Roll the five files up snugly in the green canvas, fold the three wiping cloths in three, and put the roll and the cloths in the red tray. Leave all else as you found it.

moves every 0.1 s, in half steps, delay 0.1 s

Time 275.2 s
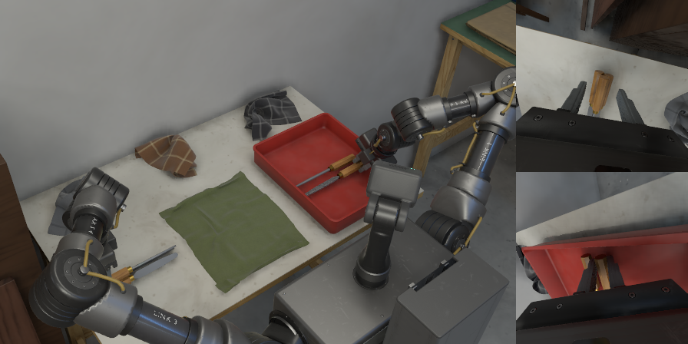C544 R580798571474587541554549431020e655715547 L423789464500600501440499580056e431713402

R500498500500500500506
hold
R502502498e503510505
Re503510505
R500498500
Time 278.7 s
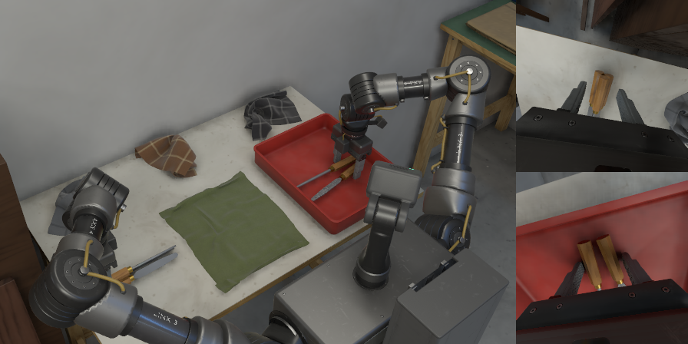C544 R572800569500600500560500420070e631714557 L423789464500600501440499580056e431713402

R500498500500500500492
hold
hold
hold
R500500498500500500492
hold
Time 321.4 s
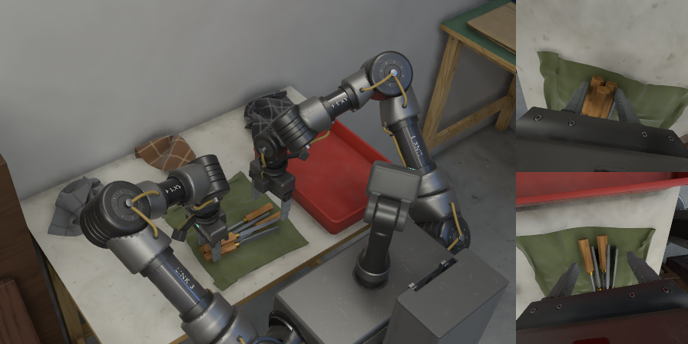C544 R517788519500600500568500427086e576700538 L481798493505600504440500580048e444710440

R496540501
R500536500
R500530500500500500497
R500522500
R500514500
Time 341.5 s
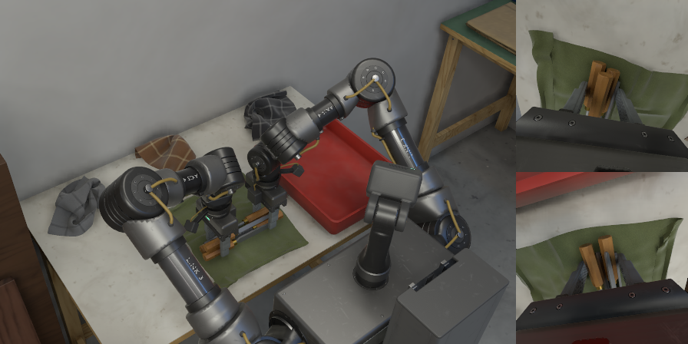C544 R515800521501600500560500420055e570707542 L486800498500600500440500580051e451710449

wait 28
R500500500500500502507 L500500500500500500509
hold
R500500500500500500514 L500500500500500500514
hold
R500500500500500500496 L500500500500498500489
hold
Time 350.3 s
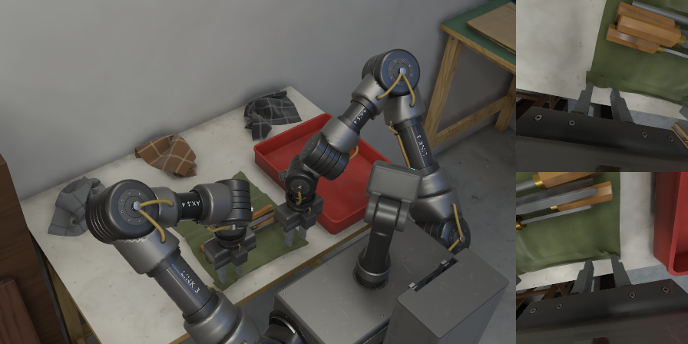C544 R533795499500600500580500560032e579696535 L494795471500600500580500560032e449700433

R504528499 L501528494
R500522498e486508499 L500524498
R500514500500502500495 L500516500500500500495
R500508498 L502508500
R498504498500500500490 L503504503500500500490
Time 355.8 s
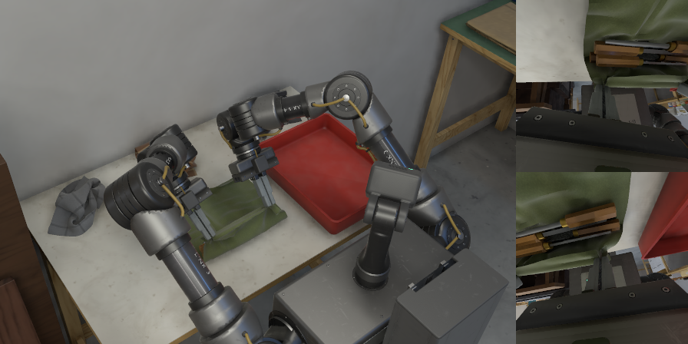C544 R517782517540575447580500560002e558706530 L482782490554573458577476558002e454708451

R485510519517500514500 L484508517514496520500
R486512517518500512500 L484512515512496519500
R490514518518500512500 L486514515510496519500
R492516519516500512500 L489514514510496519500
R492518517514500511500 L489516514511496517500
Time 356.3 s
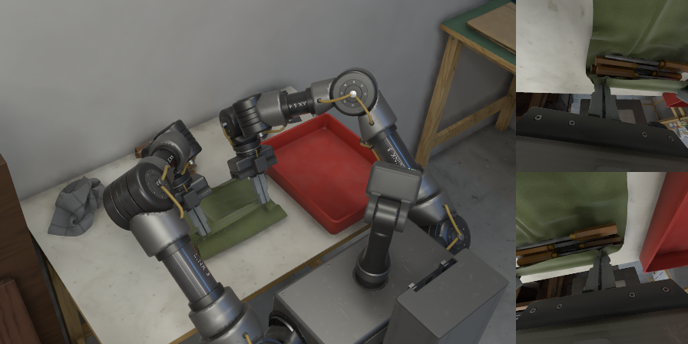C544 R514784521531585458580500560002e561704530 L479784494544584468579482559002e454707449

R493520515514500509500 L490518510511498515500
R493520513514500509500 L492520508509498514500
R496520509511500507500 L494518507508498512500
R499520506509500506500 L495516503506498510500
R499518504 L498514502505500507500
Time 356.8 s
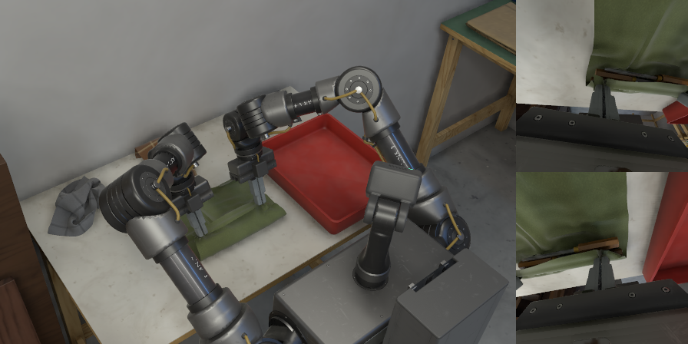C544 R512789525522593470580500560002e563704532 L477789498532592477579487560002e452707447

R500512502503500503500 L498512500501500506500
R502508502
R503504503502500500500
L498502498500500500500
hold
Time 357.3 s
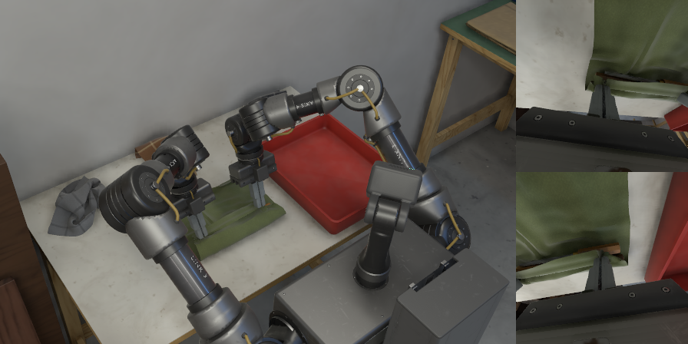C544 R512792526520594472580501560002e564705534 L477791498528594479580489560002e452707448

hold
R502500500
hold
hold
hold
hold
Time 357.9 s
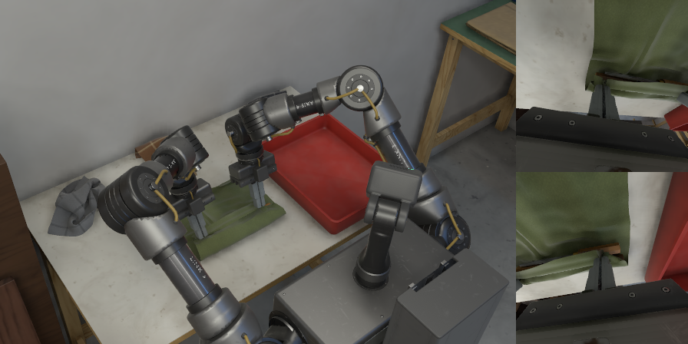C544 R511792525520594473580501560002e564705534 L477791498529594479580489560002e452708447

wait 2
R502500500500500498514 L500502500498500500514
hold
L498500498
R503500503500500500515 L497500495500500502521
R505500503 L495498495
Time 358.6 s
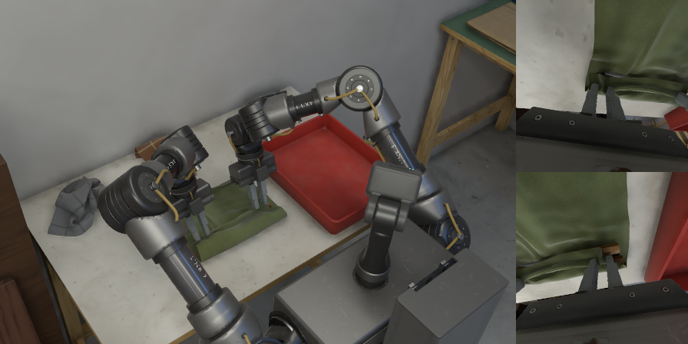C544 R512792526520594473580500560023e563705534 L477791498529593479579489560023e452708448

R507498506 L495496497
R503494505502500500500 L496492501502500502500
R501486506505500503500 L497488503503500507500
R498478508509500506500 L496482507506498512500
R497472512512500509505 L496476509509498514505
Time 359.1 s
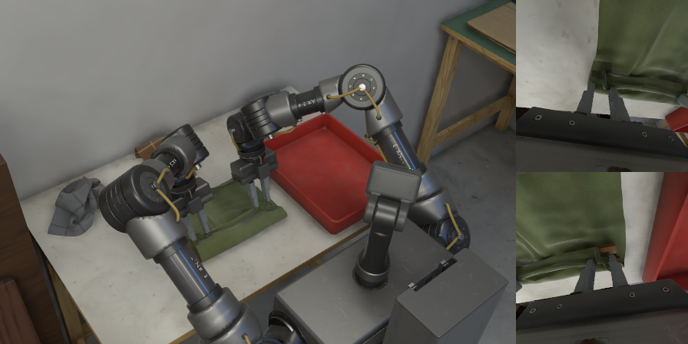C544 R512790527519595475580500560026e565704534 L475789498525595480580491560026e453706447

R495472515514500511500 L493476515511498517500
R492474519516500512500 L489478520510500519500
R489480520516500512500 L487482524510500519496
R492484519514500511505 L487484522509500516500
R493490515510500508505 L488490518508500512500
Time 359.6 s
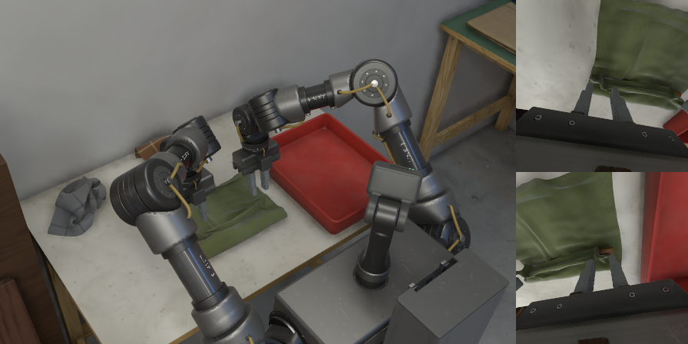C544 R511784532510599487580500560026e569698530 L473784503511599489580498560031e458701446

R493494511507500506500e505488489 L491494512506500508500
R497498505503500503497e500492490 L494498507
Re501496496
hold
hold
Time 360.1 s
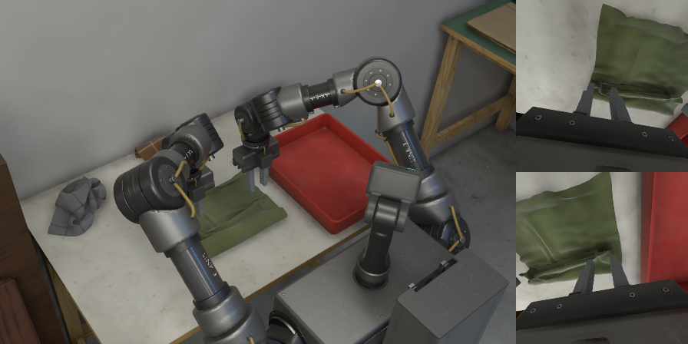C544 R510783533506599491580500560028e571696529 L471783505506600492580499560027e460699446

hold
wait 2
R498506502504500501500 L503506505503500503500
R493512503507500504500 L505514507505500505500
R491522502509500506500 L506522510508500508500
R489530504510500508500 L506528510510500508500
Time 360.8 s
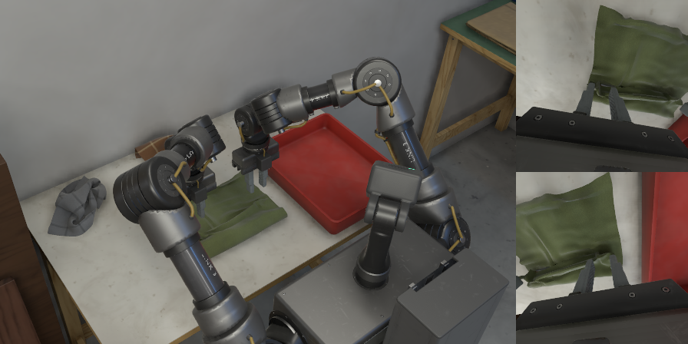C544 R509785534504600495580500560028e571696529 L472785506504600495580500560027e460700446

R491536502508500508500 L506534510509500506500
R494536499505500505500 L507538506505500503500
R497536497 L508538502
R499534496 L509534498502500500500
R501532494 L507530495
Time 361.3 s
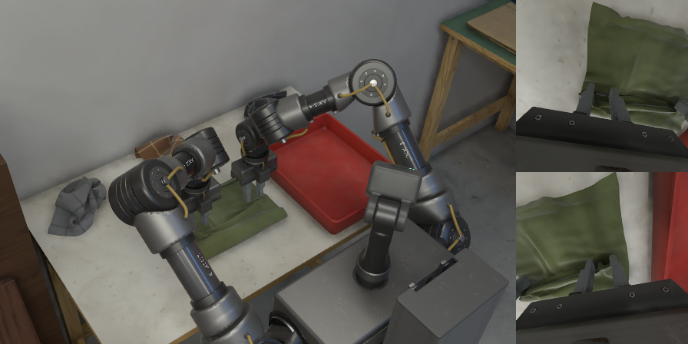C544 R507794534500600499580500560028e569699532 L474794507500600500580500560027e457703448

R504526493 L508526494
R506520491 L508522490
R508514492 L508516490
R508508492502500500500 L506510491
R506504491 L506506493e502496498
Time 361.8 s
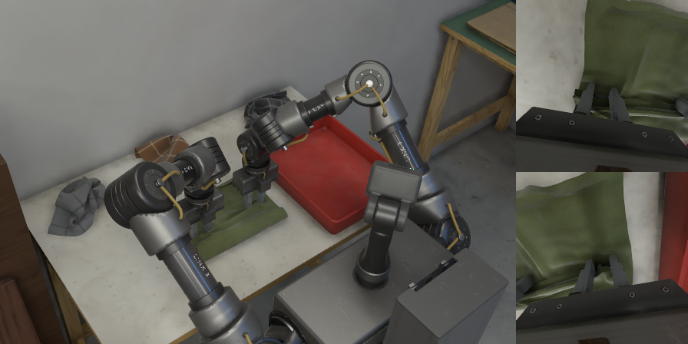C544 R508799532500600500580500560028e568702534 L476799505500600501580500560027e454706449

R506502493 L504502493
R503500495 L503500495
hold
hold
hold
hold
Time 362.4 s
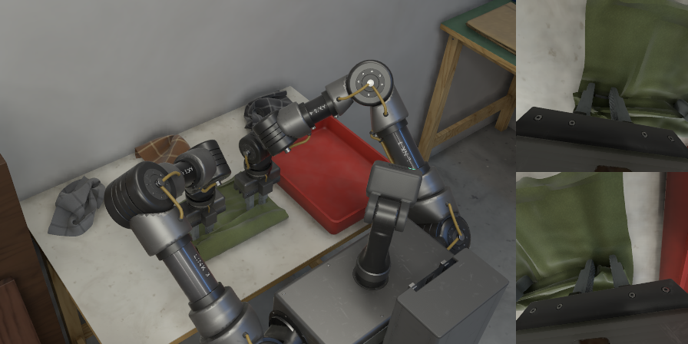C544 R509800530500600500580500560028e568702534 L476800504500600501580500560027e454706449

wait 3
R499498504 L498496502
R496496507 L494494507
R493492513 L489490512
R490488516 L487488513500500500504
R489486520 L484486517
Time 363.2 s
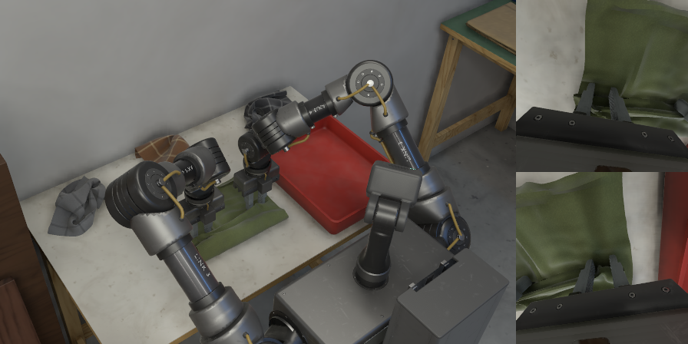C544 R508799532500600500580500560028e568702534 L475799505500600501580500560027e455706449

R488484524500500500505 L482484516500500500503
R488480528 L479480520
R489478530500500500504e500506508 L477478521
R489478532 L472478523
R487482538 L470482526
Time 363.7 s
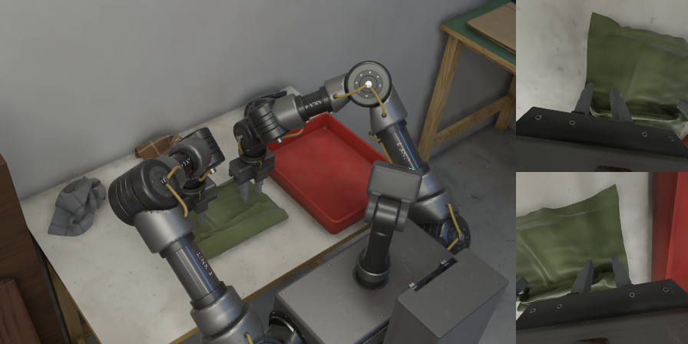C544 R506795538500600500580500560033e567702534 L470794510500600501580499560030e457705450

R484488544e489512504 L464488531500500502504
R481494547e485524513 L462494534
R481500549e480530514 L461498538
R479502549e477528511 L460500540500500500497e503526531
R480500543e474524505 L465500537e503528531
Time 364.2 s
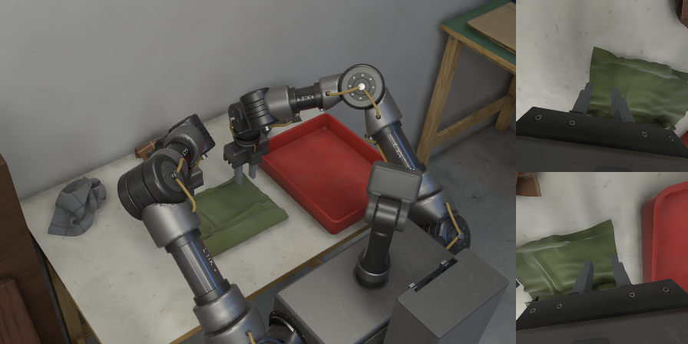C544 R501792549500600500580500560032e564706536 L461791518500600500580500560034e460706454

R481500537e477522501 L468500532e504526530
R485500529e481520502 L476500525e507520524
R489500522e485516501 L482500518e504516517
Re492508500 L490500510
hold
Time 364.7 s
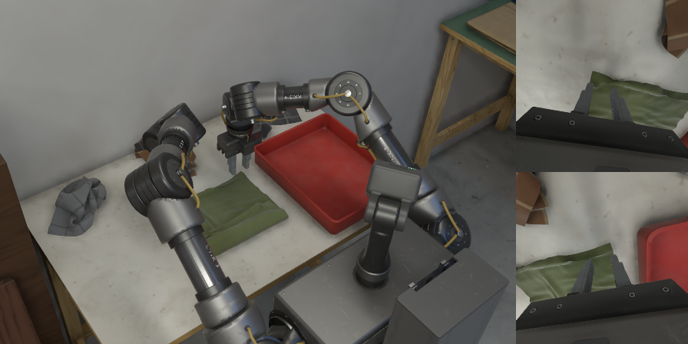C544 R497792558500600500580500560032e559712537 L454791526500600500580500560031e461712461

R500498500
hold
hold
R500506502 L500504502
R499510506 L497510503
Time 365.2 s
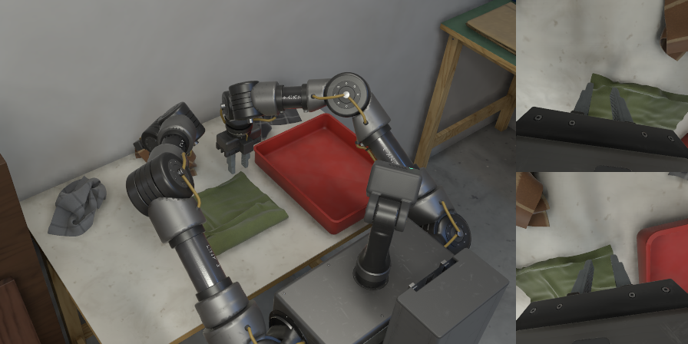C544 R497792559500600500580500560032e558712537 L453792526500600500580500560031e461712462

R496516507 L495518505
R494522509 L494522507
R496526509 L494526507
R496526507 L495528505
R499526504e498524516 L498526502
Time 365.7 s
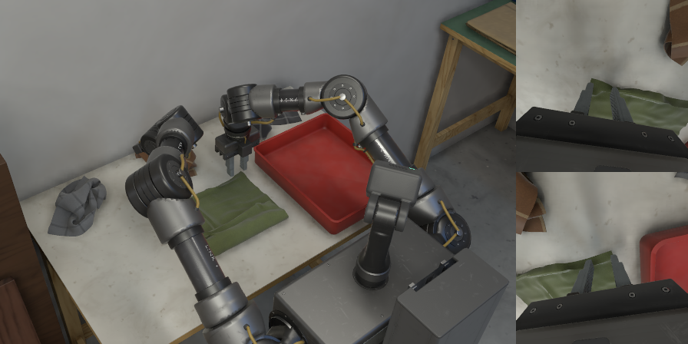C544 R496796560500600500580500560032e557715538 L452796527500600500580500560031e460715464

R500524502e498524518 L500524500
R500518500 L500518500
R500512500500500500493 L500512500500500500495
R498508498 L502506500
R497506497500500500490 L503506503500500500492
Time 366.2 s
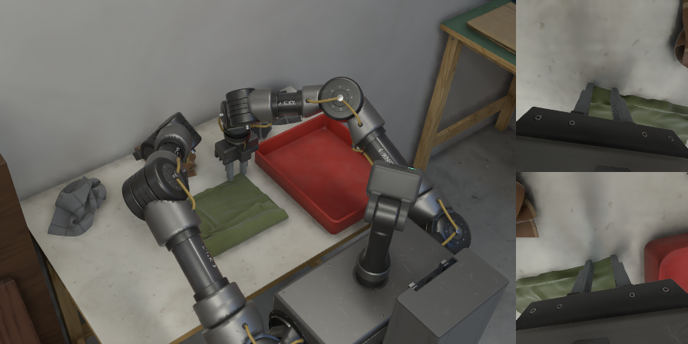C544 R496801561500600500580500560032e556719541 L452801528500600500580500560028e459718465

R495506497 L503506505
R497506497500500500492 L503504503500500500495
R495506497 L503504503
R497506497500500500496 L503506503500500500495
R495506497 L505506505
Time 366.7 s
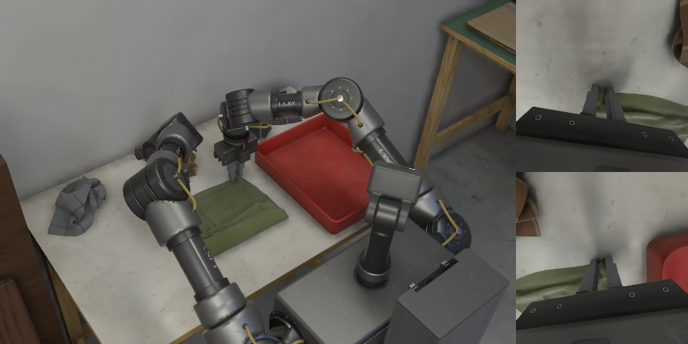C544 R495801560500600500580500560014e556719541 L453801528500600501580500560015e459718465

R497506497498498500497 L505504505500500500497
R495506497
R495506497 L503504503500500500495
R495506497 L503506503
R495506497 L503504503
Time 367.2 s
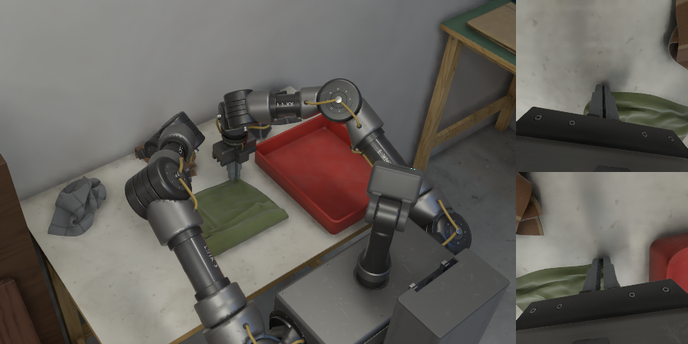C544 R494801560500600500580500560007e555720540 L454801529500600501580500560002e460718466

hold
hold
hold
R500498498502500500500 L500496500502498500500
R503490495503500503500 L500488498503498503500
R506476493507500504500 L501474494505500505500
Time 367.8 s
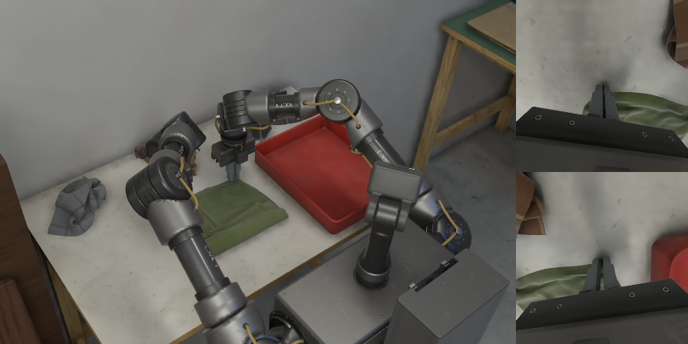C544 R493801559500600500580500560007e555720540 L454801529500600501580500560002e460718466

R510462490509500506500 L507460489507500506500
R511456486508500508500 L511456486511500507500
R512458484510500508500 L509456486510500508500
R512458482510500508500 L512458484510500508500
R514458483510500508500 L514458483510500508500
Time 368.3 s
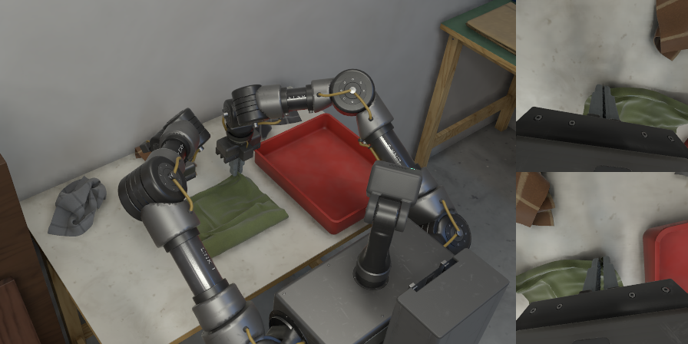C544 R496793556494600508580500560007e562712540 L456792527494599508580500560002e458711458

R517458481510500508500 L515460479510500508500
R515460479510500508500 L517460479510500508500
R515462477511500507500 L517462477511500507500
R517464477511500507500 L518464475511500507500
R520464474511500507500 L518466473509500506500
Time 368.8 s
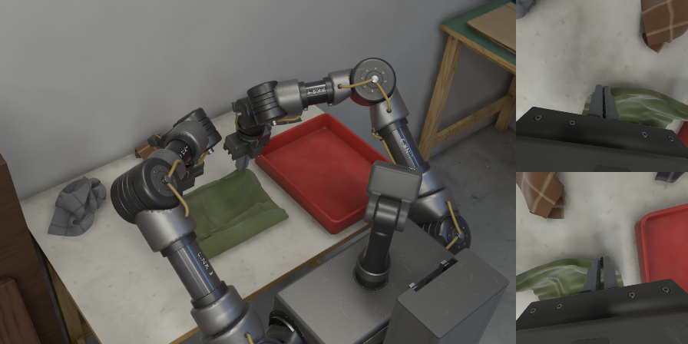C544 R499783552487598516580500560007e571704539 L459783523487598517580500560002e457704449

R521466472509500506500 L521468472508500508500
R521470472509500506500 L523470472508500508500
R523472470508500508500 L523472470509500506500
R525476469507500506500e532474485 L523474468509500506500e506474462
R526478467507500506500 L524480464507500506500e508476463
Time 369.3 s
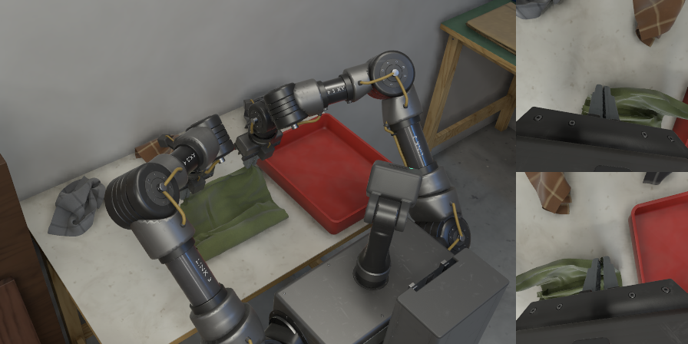C544 R505774544481595526580500560007e579697537 L465774515481595526580500560002e457697439

R526482465507502506500 L526482465507500506500
R527484463507500506500 L526484465507500506500
R524488466507500504500 L526488467505500505500
R523492470505500503500 L523492470505500503500
R518494475503500503500 L518494475
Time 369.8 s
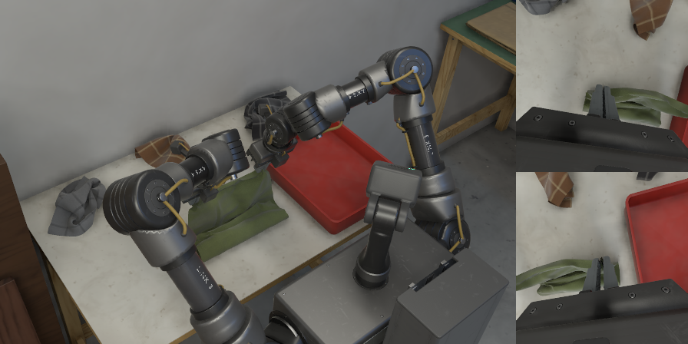C544 R511770536476592532580500560007e585692533 L471769506476592532580500560002e459692431

R514496483 L512496482502500500500
L508498492
hold
hold
hold
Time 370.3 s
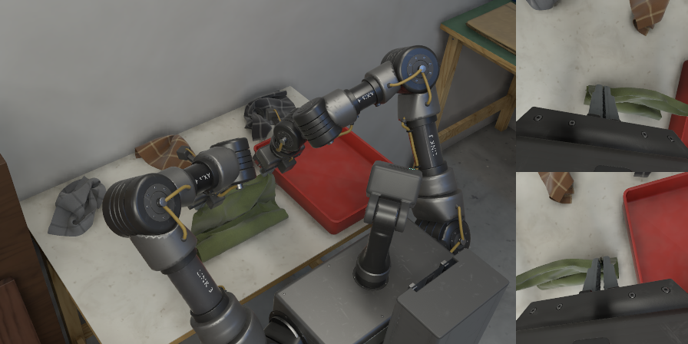C544 R514769532475591533580500560007e587690531 L474769502475591534580500560002e459691428

hold
R504500493 L503500495
R509502488 L507502489
R514502483 L513502480
R517502477 L517504477
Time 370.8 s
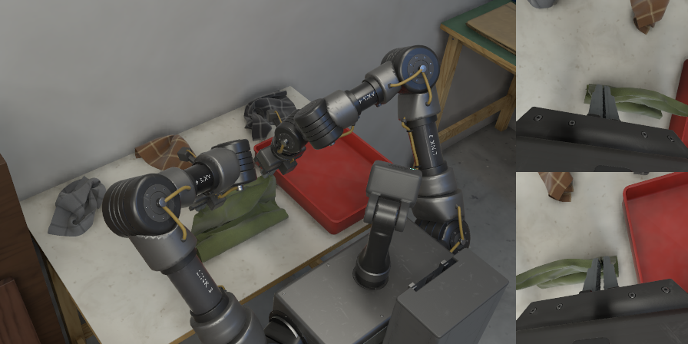C544 R515769531475591533580500560007e588690531 L475769501475591534580500560002e459691428

R520504474 L520506474
R522508474 L518508473
R520512474500500500500 L518510473e509490488
R520512474 L518512473e508490490
R520516476 L518516473498500500500
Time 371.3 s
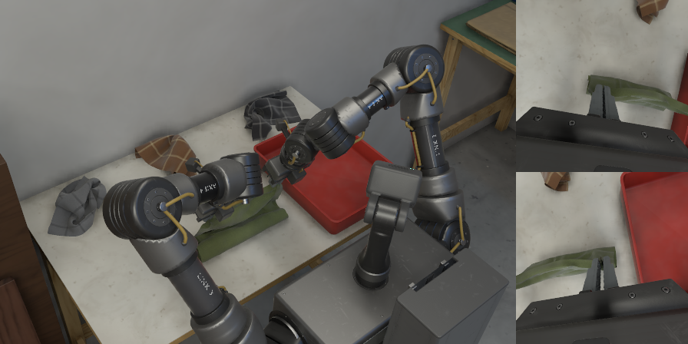C544 R520771524475591533580500560007e589689530 L480771495475591534580500560002e460689425

R517518477497500497500e499496494 L518518475
R515524481 L515524479497500497500
R515524481495500497500 L515526481495500497500
R514526483495500497500 L512526482495500497500
R514528485493500494500 L512528484495500497500
